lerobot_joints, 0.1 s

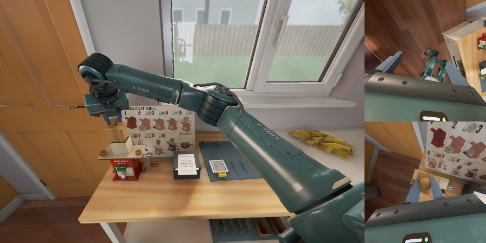R joints 102 2 -78 67 -109 88 55, 583 60 286, 49 9 -87, 17 -98 -1, 27. L joints 22 131 0 92 132 -111 31, 268 469 426, 0 0 -100, 50 -87 0, 110. Torso joints 343. Base. Head -21 29. Camera 114 -33 498, 82 -32 -48, -36 -93 0
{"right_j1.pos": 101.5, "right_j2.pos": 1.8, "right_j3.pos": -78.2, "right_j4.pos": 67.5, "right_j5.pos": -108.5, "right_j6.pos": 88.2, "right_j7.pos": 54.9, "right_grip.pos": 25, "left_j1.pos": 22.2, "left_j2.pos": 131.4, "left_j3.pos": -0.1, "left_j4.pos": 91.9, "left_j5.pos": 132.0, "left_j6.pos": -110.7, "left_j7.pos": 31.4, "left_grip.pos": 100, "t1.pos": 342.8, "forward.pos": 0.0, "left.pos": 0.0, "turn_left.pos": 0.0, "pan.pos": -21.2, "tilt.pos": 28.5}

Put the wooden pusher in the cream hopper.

{"right_j1.pos": 100.8, "right_j2.pos": 1.9, "right_j3.pos": -78.8, "right_j4.pos": 67.8, "right_j5.pos": -109.2, "right_j6.pos": 87.5, "right_j7.pos": 55.4, "right_grip.pos": 20, "left_j1.pos": 22.2, "left_j2.pos": 131.4, "left_j3.pos": -0.1, "left_j4.pos": 91.9, "left_j5.pos": 132.0, "left_j6.pos": -110.7, "left_j7.pos": 31.4, "left_grip.pos": 100, "t1.pos": 342.8, "forward.pos": 0.1, "left.pos": 0.1, "turn_left.pos": 0.0, "pan.pos": -21.2, "tilt.pos": 28.5}
